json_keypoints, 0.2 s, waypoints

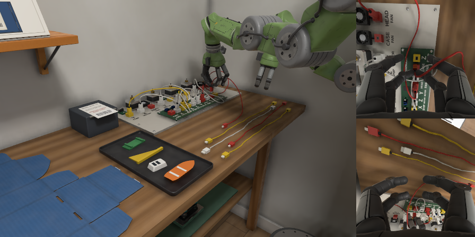R 404 -184 88, 12 12 -99, -34 94 7, 27, tips 18 -22 130, 18 21 131, -18 21 130, -18 -21 130. L 600 -137 77, 4 -21 -98, -100 -2 -3, 48, tips 18 31 147, 18 -33 147, -18 -9 143, -18 7 143. Base. Camera -28 831 416, 60 -69 -41, -75 -66 1
{"right": {"points": [389.7, -198.3, 205.9, 411.4, -206.3, 85.9, 395.6, -162.2, 89.2], "thumb": [18.0, -21.6, 130.3], "index": [18.4, 21.4, 130.8], "middle": [-18.4, 20.8, 130.4], "ring": [-18.4, -20.9, 130.5]}, "left": {"points": [596.0, -111.3, 193.7, 566.3, -137.6, 75.4, 634.5, -136.5, 77.7], "thumb": [18.2, 31.4, 146.9], "index": [18.4, -32.8, 146.9], "middle": [-18.4, -9.2, 143.3], "ring": [-18.4, 6.8, 142.9]}, "base": [0.0, 0.0, 0.000]}

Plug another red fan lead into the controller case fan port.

{"right": {"points": [389.3, -198.2, 206.1, 411.1, -206.1, 86.1, 395.2, -162.0, 89.5], "thumb": [18.1, -21.8, 130.2], "index": [18.4, 21.4, 130.7], "middle": [-18.4, 20.6, 130.2], "ring": [-18.4, -20.5, 130.4]}, "left": {"points": [595.5, -107.3, 191.3, 566.6, -133.8, 73.0, 634.3, -132.7, 75.6], "thumb": [18.1, 31.3, 146.9], "index": [18.4, -32.4, 146.9], "middle": [-18.4, 7.9, 134.6], "ring": [-18.4, -11.0, 133.0]}}
